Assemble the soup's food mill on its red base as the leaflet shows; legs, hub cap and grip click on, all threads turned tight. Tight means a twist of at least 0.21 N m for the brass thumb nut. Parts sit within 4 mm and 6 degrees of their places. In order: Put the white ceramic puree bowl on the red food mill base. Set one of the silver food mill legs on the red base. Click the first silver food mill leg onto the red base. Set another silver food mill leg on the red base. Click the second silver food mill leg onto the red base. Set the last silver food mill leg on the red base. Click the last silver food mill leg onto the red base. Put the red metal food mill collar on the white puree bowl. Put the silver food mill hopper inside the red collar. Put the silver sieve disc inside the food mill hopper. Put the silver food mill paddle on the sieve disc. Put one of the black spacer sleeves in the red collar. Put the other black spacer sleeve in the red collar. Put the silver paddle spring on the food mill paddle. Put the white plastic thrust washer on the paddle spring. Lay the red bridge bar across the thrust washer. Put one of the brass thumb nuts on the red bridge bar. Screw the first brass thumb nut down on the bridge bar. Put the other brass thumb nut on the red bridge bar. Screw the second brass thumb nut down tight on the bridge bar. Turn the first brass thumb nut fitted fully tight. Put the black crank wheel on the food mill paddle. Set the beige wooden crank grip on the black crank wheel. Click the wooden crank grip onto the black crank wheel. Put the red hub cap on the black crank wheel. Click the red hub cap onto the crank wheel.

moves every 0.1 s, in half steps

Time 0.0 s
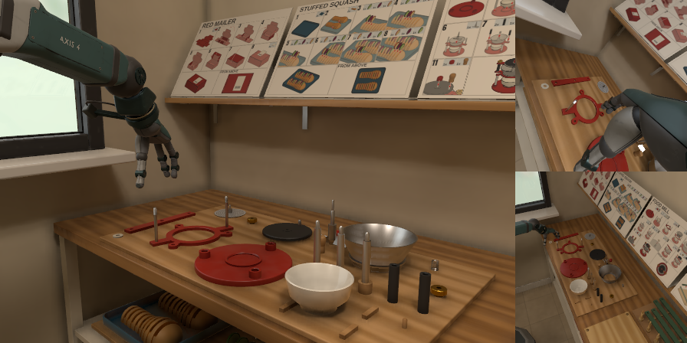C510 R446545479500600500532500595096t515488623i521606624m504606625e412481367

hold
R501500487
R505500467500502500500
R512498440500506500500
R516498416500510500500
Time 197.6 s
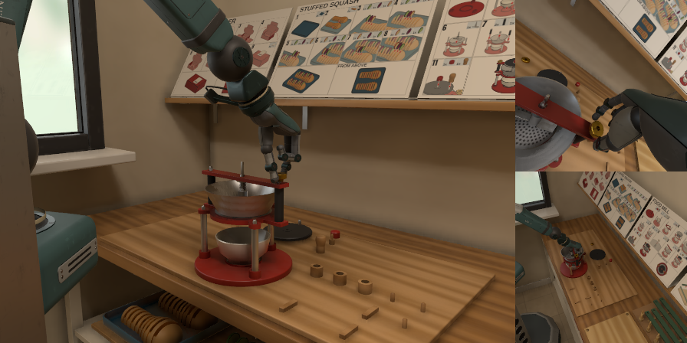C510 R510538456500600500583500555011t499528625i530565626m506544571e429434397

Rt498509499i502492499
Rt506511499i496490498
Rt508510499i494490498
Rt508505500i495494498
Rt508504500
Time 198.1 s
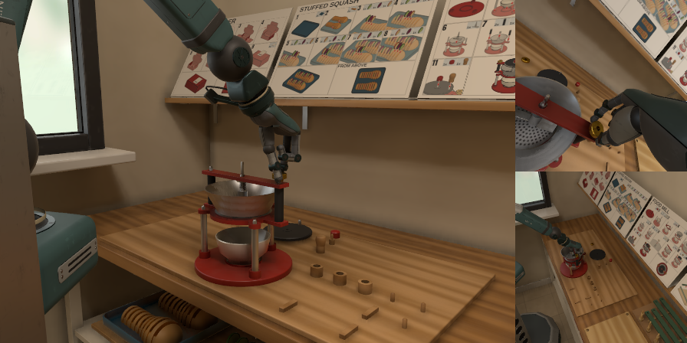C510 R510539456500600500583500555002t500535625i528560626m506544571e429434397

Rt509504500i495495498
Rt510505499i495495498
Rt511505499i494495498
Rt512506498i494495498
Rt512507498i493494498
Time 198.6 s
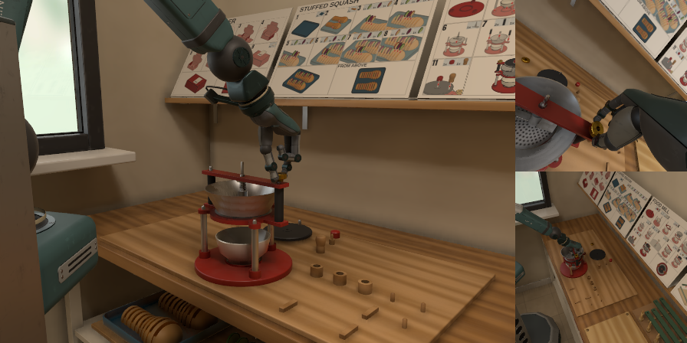C510 R510539456500600500583500555009t507530625i521564626m506544571e429434397

Rt511508497i494493497
Rt509509497
Rt504499500i497502500
Rt502496500i499504500
Ri501505500
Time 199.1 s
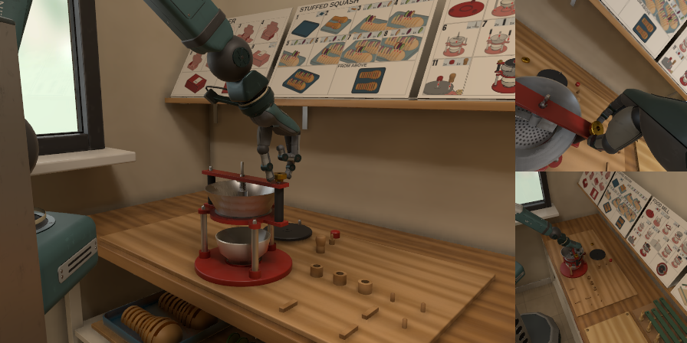C510 R510539456500600500583500555015t514526625i515568626m506544571e429434397

Rt495498500i505502500
Rt489502500i511499500
Rt485506500i514494500
Rt487508500i512492500
Rt495509499i505492499
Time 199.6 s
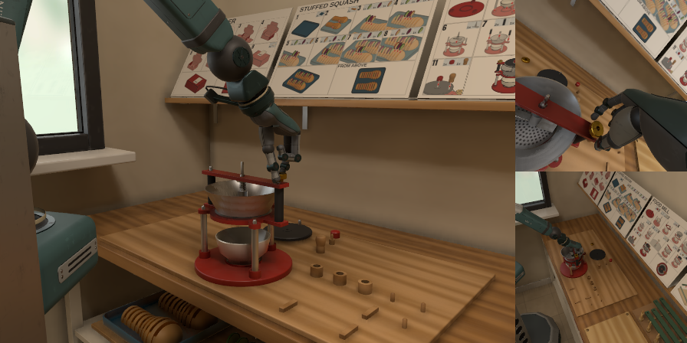C510 R510538456500600500583500555009t498530625i531564626m506544571e429434397

Rt503510499i498491498
Rt508510499i494490498
Rt509506500i495493499
hold
Rt509504500i495495498
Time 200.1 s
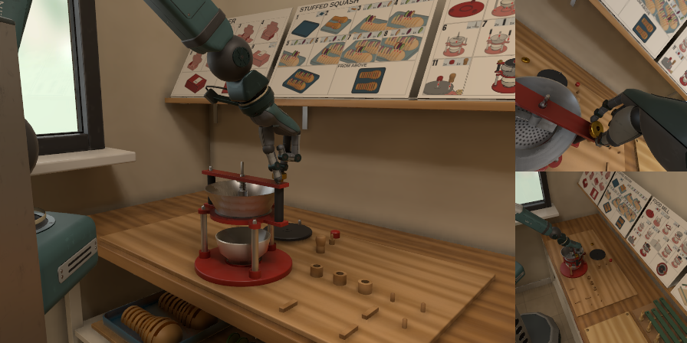C510 R510538456500600500583500555003t501534625i528560626m506544571e429434397

Rt510505499i495495497
Rt511505498i494495497
Rt511506498i493495497
Rt511506498i493494498
Rt511508498i494493498
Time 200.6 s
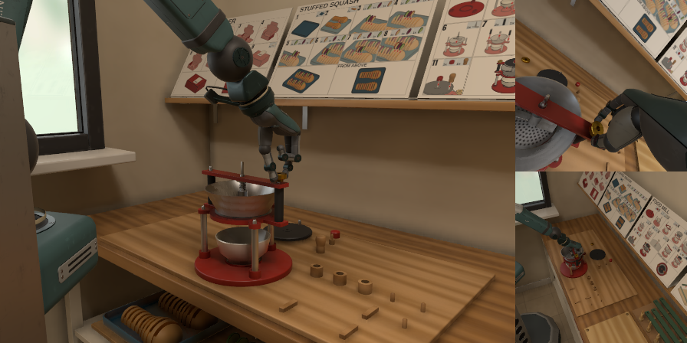C510 R510539456500600500583500555010t508530625i520564625m506544571e429434397

Ri496492498
Rt505499500i497501500
R500500500t503497500i499504500
Rt502495500i500505500
Rt498497500i503503500
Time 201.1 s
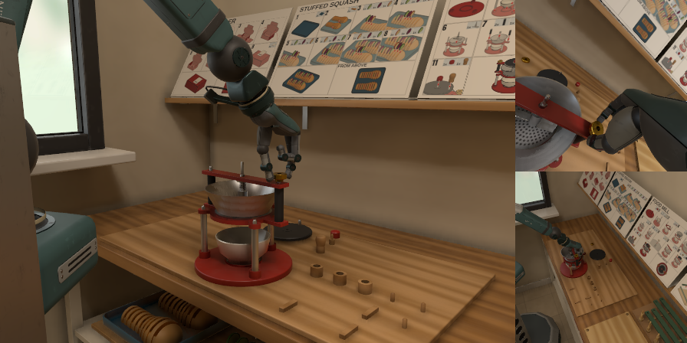C510 R510539456500600500583500555016t515526625i515569626m506544571e429434397

Rt491500500i509500500
Rt485505500i513496500
Rt485508500i513493500
Rt492508499i508492499
Rt500509499i500491499
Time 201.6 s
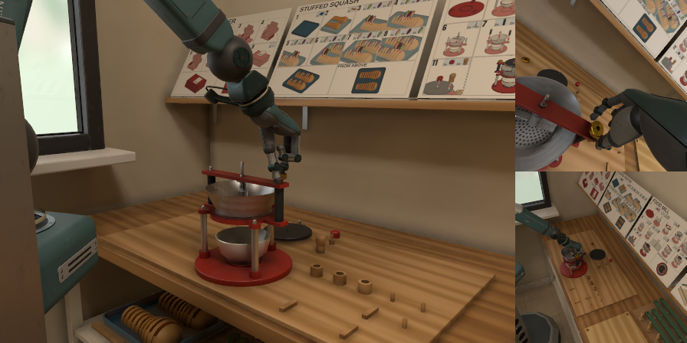C510 R510539456500600500583500555006t498532625i532562625m506544571e429434397

Rt506510499i495490498
Rt508509499i494491498
Rt508505500i496494498
Rt509505500i496495498
Rt509504500i495495498
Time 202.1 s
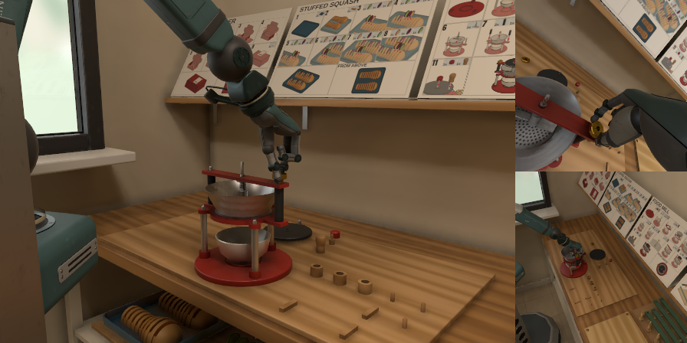C510 R510539456500600500583500555003t502534625i528560625m506544571e429434397

Rt510504499i494495498
Rt511505499i493495498
Rt511506498i493494498
Rt512507498i494494498
Ri495493497
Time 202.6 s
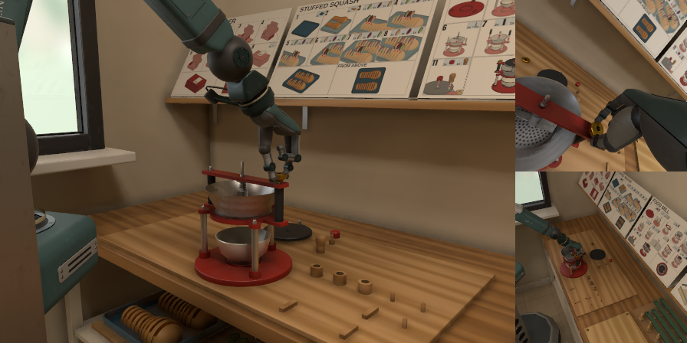C510 R510539456500600500583500555011t509529625i519565626m506544571e429434397

Rt509510497
Rt504499500i498502500
Rt502496500i499505500
Rt500496500i501504500
R500500500t494498500i506502500
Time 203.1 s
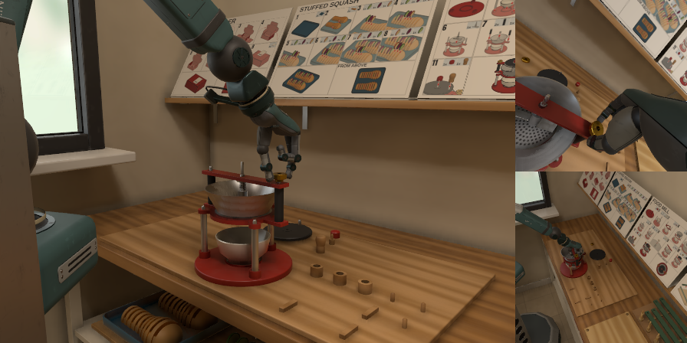C510 R510539456500600500583500555017t514525625i516570626m506544571e429434397

Rt488502500i512497500
Rt485507500i514493500
Rt489509500i511492500
Rt497509499i504492499
Rt505510499i497491498
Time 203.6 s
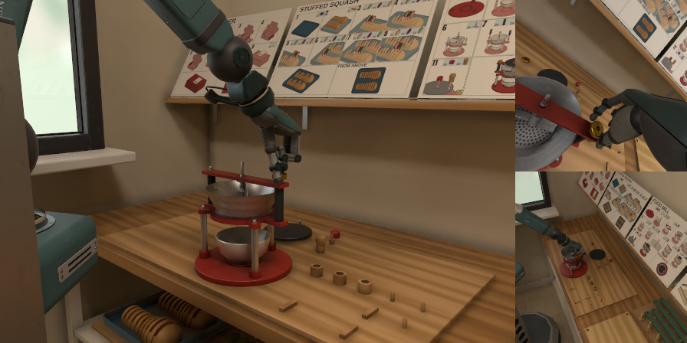C510 R510539456500600500583500555006t498532625i532562626m506544571e429434397

Rt508510499i494490498
Rt508506500i495494499
Rt508505500
Rt509504500i495495498
Rt510504499i495495498
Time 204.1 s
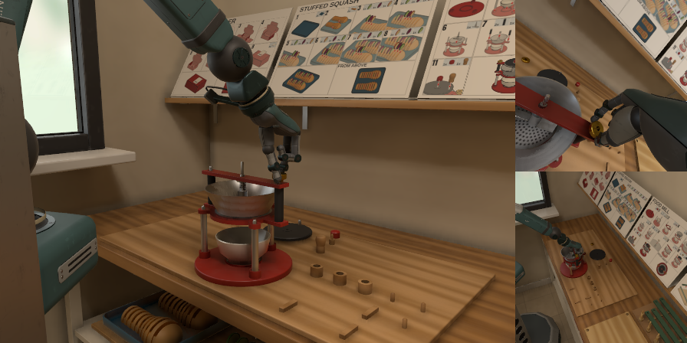C510 R510539456500600500583500555003t502534625i528560626m506544571e429434397

Rt511505498i494496497
Rt511506498i493495497
Rt511507498i493494498
Rt510508498i494493498
Rt509509498i496492498
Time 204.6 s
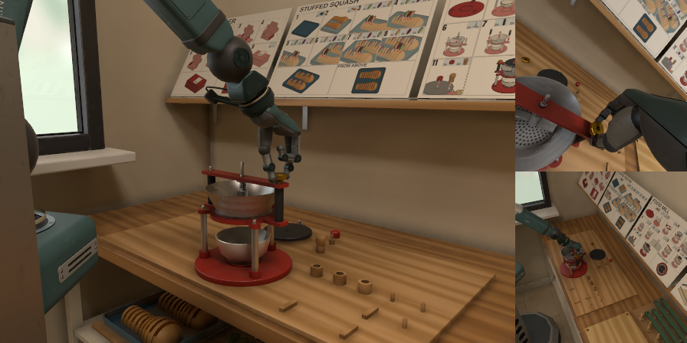C510 R510539456500600500583500555011t511529625i518565626m506544571e429434397

Rt504499500i497501500
Rt503496500i499504500
Rt501496500i500505500
Rt497497499i504503499
Rt490501500i510500500
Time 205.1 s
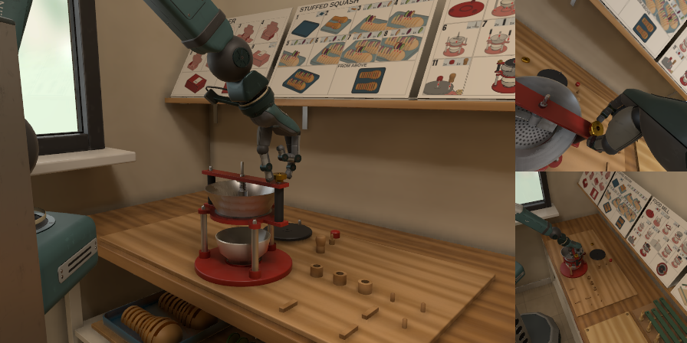C510 R510539456500600500583500555017t513524625i518570625m506544571e429434397

Rt485505500i514495500
Rt486508500i513493500
Rt493509499i506492499
Rt502510499i499491499
Rt507510499i495490498
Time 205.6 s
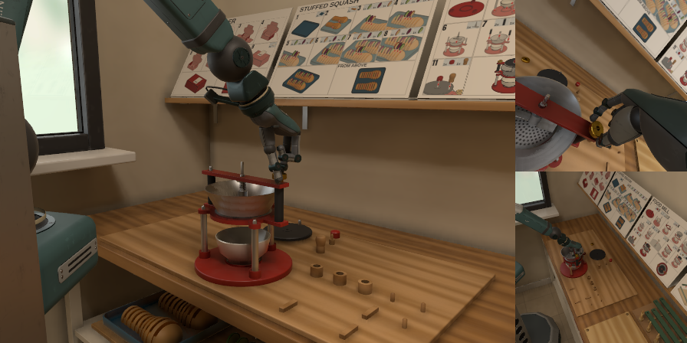C510 R510539456500600500583500555003t499534624i531561625m506544571e429434397

Rt509506500i495493499
hold
Rt508505500i495494498
Rt509505499i495495498
Rt510505499i493495498
Rt511505498i493495497
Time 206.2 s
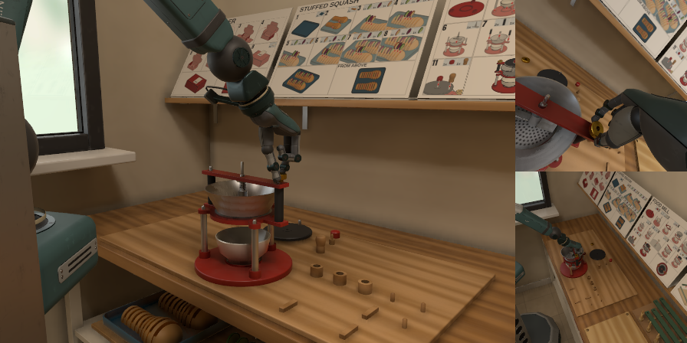C510 R510539456500600500583500555006t503532625i525562626m506544571e429434397

Rt512506498i493494497
Rt512508498i494493498
Ri495492498
Rt505500500i496500500
Rt502498499i498502499
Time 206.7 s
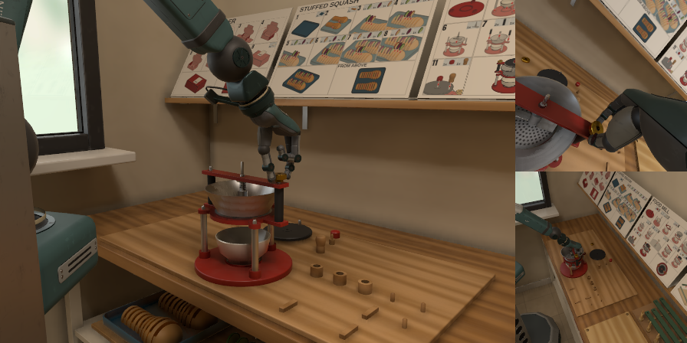C510 R510539456500600500583500555012t513528625i515566626m506544571e429434397

Rt501496499i500504499
Rt499497500i502504500
R500500500t493499500i508501500
Rt487503500i513497500
Rt485507500i514493500
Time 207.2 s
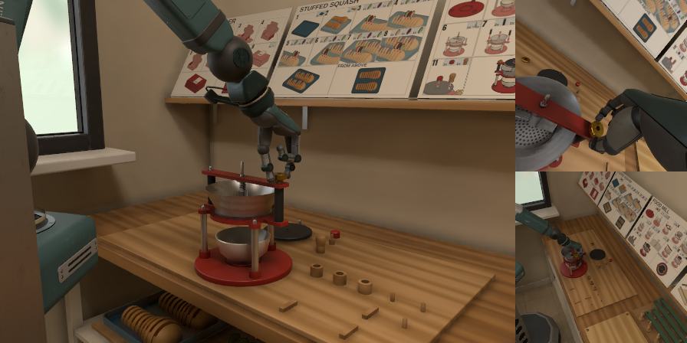C510 R510539456500600500583500555016t507525625i523569625m506544571e429434397

Rt490508500i509492500
Rt498509500i502492500
Rt506511499i496490498
Rt508511499i494490498
Rt508505499i495494498
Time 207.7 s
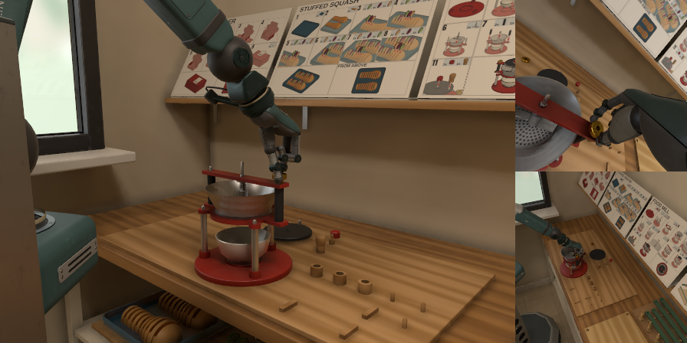C510 R510539456500600500583500555001t500536625i529559625m506544571e429434397

Rt508504499i496495498
Rt509504500i495495498
Rt510505499i495496498
Rt511505499i494496498
Rt512506498i494495497
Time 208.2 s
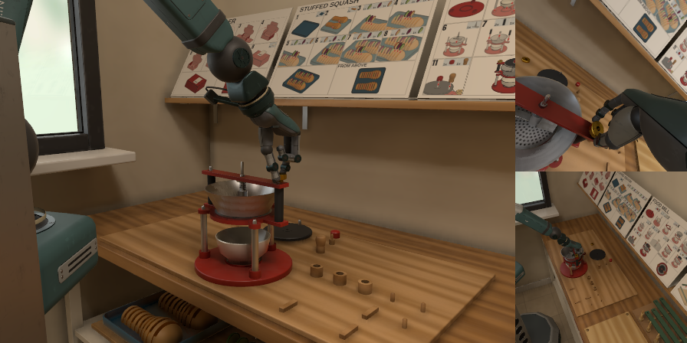C510 R510539456500600500583500555007t504531625i524563626m506544571e429434397

Rt512507498i494494498
Ri494493498
Rt509509498
Rt504499500i497502500
Rt502496500i499504500
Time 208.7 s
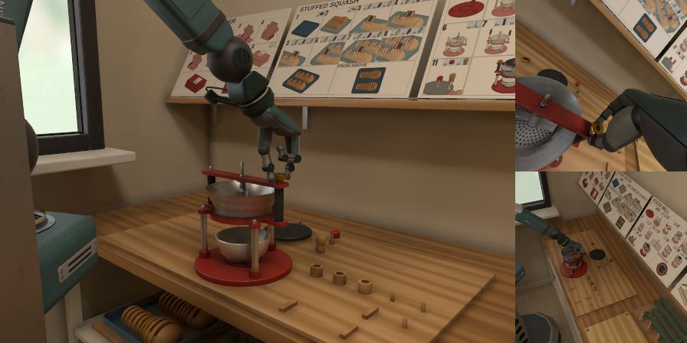C510 R510539456500600500583500555012t514528625i515566626m506544571e429434397

Ri500505500
Rt495498500i505503500
Rt489501500i511499500
Rt485506500i515494500
Rt487508499i512492499
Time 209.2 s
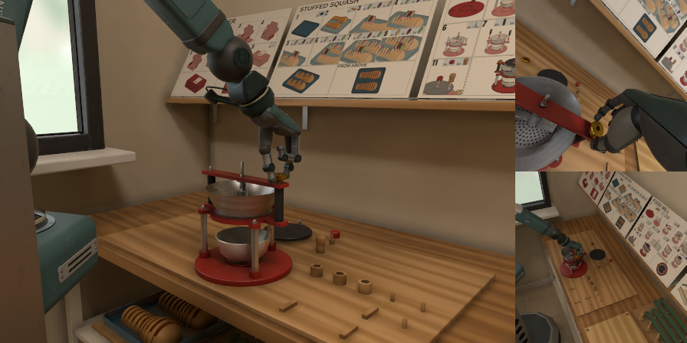C510 R510539456500600500583500555015t504526625i526568626m506544571e429434397

Rt495509499i505492499
Rt503510499i498491499
Rt507510499i494490498
Rt509506500
Ri495494498
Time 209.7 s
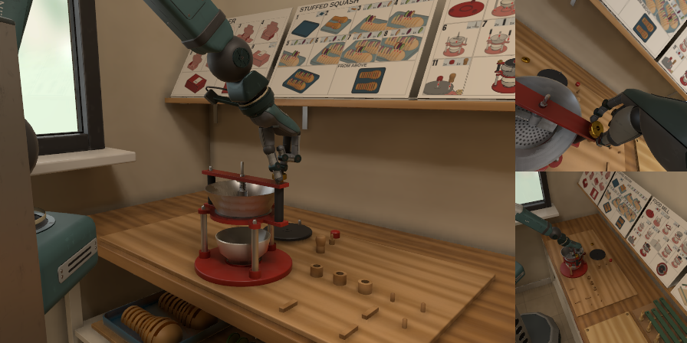C510 R510539456500600500583500555002t500535624i529559625m506544571e429434397

Rt509504500i495495498
Rt510505499i495495498
Rt511505499i494495498
Rt511506498i493495497
Rt511507498i493494498
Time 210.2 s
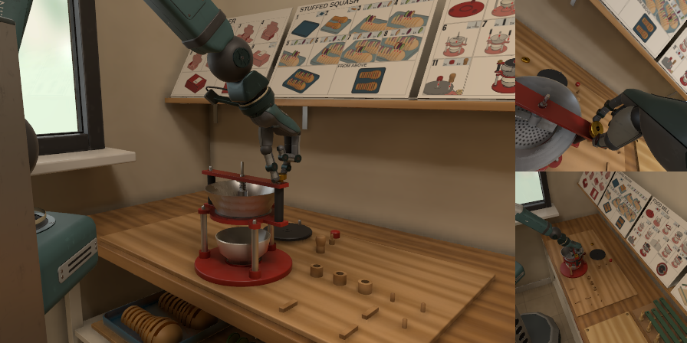C510 R510539456500600500583500555009t506530625i523564626m506544571e429434397

Rt510508498i494493498
Rt509509498i496492498
Rt504499500i497501500
Rt503497500i499503500
Rt502495499i500505499
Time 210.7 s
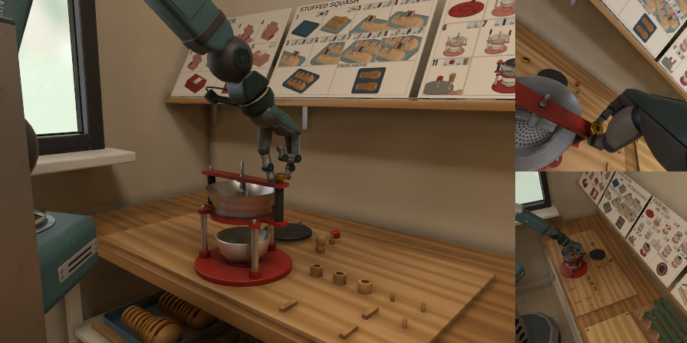C510 R510539456500600500583500555014t514527625i515567626m506544571e429434397

Rt498497499i503503499
Rt491500500i509501500
Rt485504500i513496500
Rt485508500i513493500
Rt492509500i508492500
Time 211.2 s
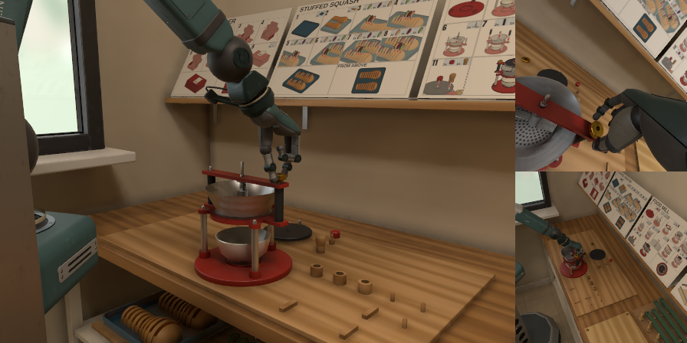C510 R510539456500600500583500555015t503526625i526568625m506544571e429434397

Rt500509499i501492499
Rt507510499i496490498
Rt508509499i494490498
R500500500t508505500i495494499
Rt508504500
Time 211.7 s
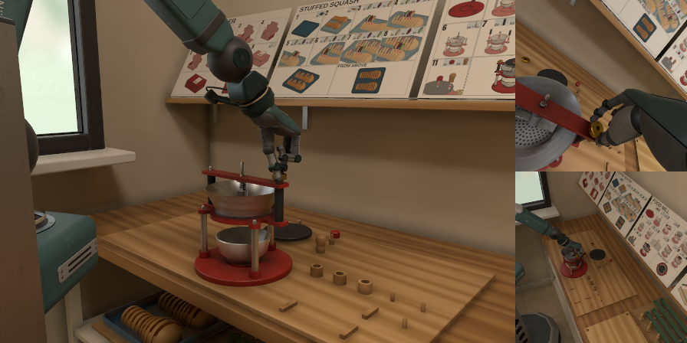C510 R510539456500600500583500555001t501535624i529559625m506544571e429434397

Rt509504499i495496498
Rt510504499i494496498
Rt511505498i493496497
Rt511506498i493495497
Rt511507498i494494498
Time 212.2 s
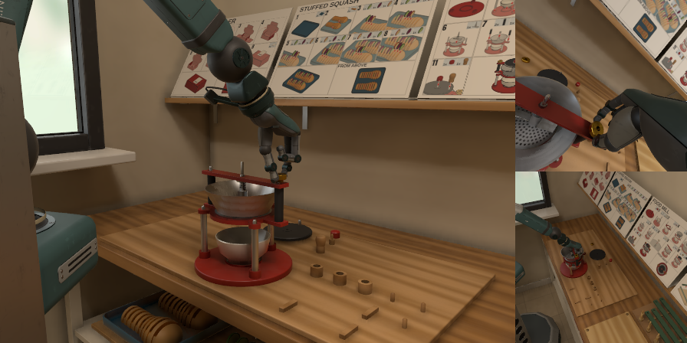C510 R510539456500600500583500555009t507530624i521564625m506544571e429434397

Rt510508498i495493498
Rt509509498
Rt504498500i498502500
Rt502496500i499505500
Rt499496500i501505500
